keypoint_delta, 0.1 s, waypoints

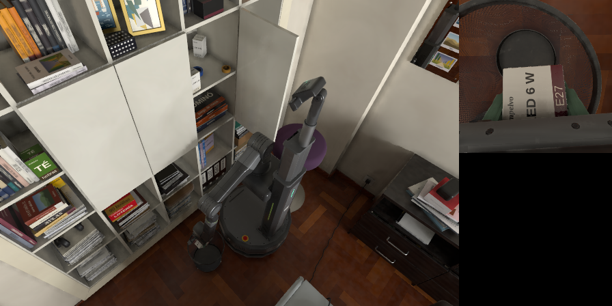R -160 1937 690, -4 100 -5, -74 0 67, 59. Camera 2237, 2 79 61, 100 -2 0

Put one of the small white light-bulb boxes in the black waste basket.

R500520500496500503504500497
